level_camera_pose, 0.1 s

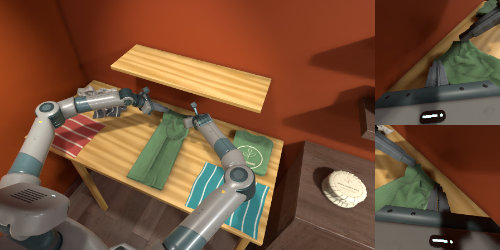R 26 915 889, -23 63 74, 95 -3 32, 4. L -109 914 950, 71 63 32, 39 3 -92, 3. Base. Camera 983, 1 74 67, 100 -2 0
R507729472477563574595497532004 L473728488571563532539503408003 B500500500

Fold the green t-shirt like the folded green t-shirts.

R502718461474554580594494535002 L469717476578554533535506407000
